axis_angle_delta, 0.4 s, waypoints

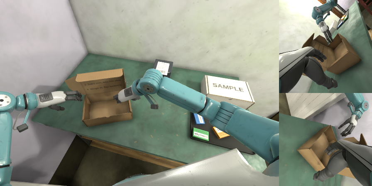R 476 -62 100, 41 -15 -90, 14 99 -10, 80, tips 15 0 125, 21 94 125, 4 94 125. L 508 206 119, 32 -24 -92, -17 94 -30, 79, tips 15 0 124, 21 -94 125, 4 -94 126. Base. Head -15 52. Camera 111 -19 615, 60 -16 -79, -26 -97 0

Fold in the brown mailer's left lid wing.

right position: 0.9 -0.1 -7.0; rotation: -0.91 -0.31 0.27 1.9; gripper: 7.9; thumb: 0.0 0.0 0.0; index: 0.0 0.0 0.0; middle: 0.0 0.0 0.0
left position: 1.4 2.6 0.5; rotation: -0.88 0.06 0.47 16.7; gripper: 7.9; thumb: 0.0 0.0 0.0; index: 0.0 0.0 0.0; middle: 0.0 0.0 0.0
base: 0.0 0.0 0.0
